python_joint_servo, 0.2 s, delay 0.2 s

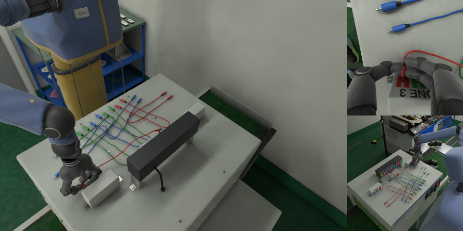R joints 111 60 -127 105 -68 4 42, 712 -487 21, 3 0 -100, -1 100 0, 3, tips 0 -16 159, 15 8 161, -15 11 160. Torso joints 935. Base. Camera 1171 -601 887, -40 54 -74, 74 67 9
arm.servo_j([1.937, 1.046, -2.216, 1.830, -1.195, 0.068, 0.732])
arm.gripper.move(0.003)
arm.move_thumb(0.000, -0.016, 0.159)
arm.move_index(0.015, 0.008, 0.161)
arm.move_middle(-0.015, 0.011, 0.160)
torso.move(0.935)
base.move(0.000, 0.000, 0.000)

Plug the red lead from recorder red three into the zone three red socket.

arm.servo_j([1.929, 1.031, -2.210, 1.806, -1.192, 0.075, 0.723])
arm.gripper.move(0.000)
arm.move_thumb(0.000, -0.012, 0.157)
arm.move_index(0.015, 0.003, 0.159)
arm.move_middle(-0.015, 0.007, 0.159)
